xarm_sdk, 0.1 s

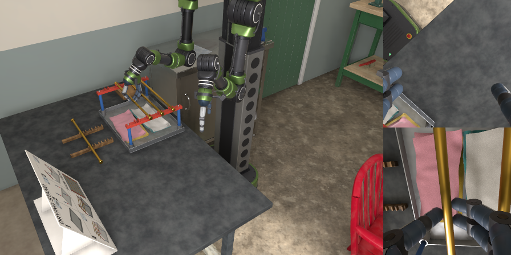R 513 -104 970, 13 0 -99, -99 0 -13, 10, tips 0 -13 145, 12 14 147, -12 14 147. L 403 374 1078, 0 0 -100, 71 71 0, 113, tips 0 66 146, 12 -64 146, -12 -64 147. Base. Camera 1105 1302 1918, -45 -66 -61, -82 57 0
right.set_servo_cartesian([513.3, -104.1, 969.8, -172.7, 0.1, -90.2])
right.set_gripper_position(66)
right.move_thumb(0.0, -13.1, 145.2)
right.move_index(11.5, 13.8, 147.0)
right.move_middle(-11.5, 13.6, 147.4)
left.set_servo_cartesian([403.5, 374.5, 1077.5, 179.9, -0.1, 134.9])
left.set_gripper_position(759)
left.move_thumb(0.0, 65.7, 145.7)
left.move_index(11.5, -64.0, 146.4)
left.move_middle(-11.5, -64.0, 146.8)
base.move(0.0, 0.0, 0.0)

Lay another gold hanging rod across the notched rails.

right.set_servo_cartesian([513.6, -104.3, 976.6, -172.7, 0.1, -90.2])
right.set_gripper_position(114)
right.move_thumb(0.0, -17.6, 144.6)
right.move_index(11.5, 18.2, 146.4)
right.move_middle(-11.5, 18.1, 146.8)
left.set_servo_cartesian([403.8, 374.5, 1077.5, 179.9, -0.2, 134.9])
left.move_thumb(0.0, 64.7, 145.8)
left.move_index(11.5, -64.1, 146.3)
left.move_middle(-11.5, -64.5, 146.7)
